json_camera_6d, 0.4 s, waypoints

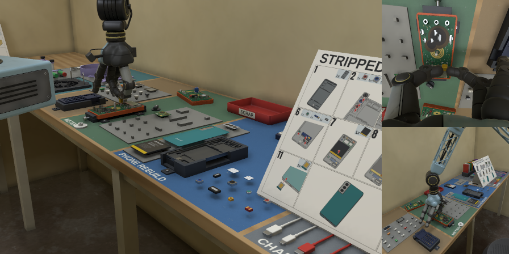R -225 -96 1371, 2 95 31, -59 -24 77, 5, tips 0 -17 158, 30 118 162, 0 12 160, -30 119 162. Camera 390, -2 -95 -32
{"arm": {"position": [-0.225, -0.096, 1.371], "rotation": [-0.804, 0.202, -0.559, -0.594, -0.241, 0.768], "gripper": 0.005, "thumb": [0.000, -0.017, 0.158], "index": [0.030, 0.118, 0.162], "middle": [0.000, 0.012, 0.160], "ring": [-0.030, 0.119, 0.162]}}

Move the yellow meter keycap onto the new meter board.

{"arm": {"position": [-0.193, -0.132, 1.386], "rotation": [-0.713, 0.236, -0.660, -0.701, -0.210, 0.682], "gripper": 0.000, "thumb": [0.000, -0.009, 0.154], "index": [0.030, 0.119, 0.162], "middle": [0.000, 0.000, 0.154], "ring": [-0.030, 0.119, 0.162]}}
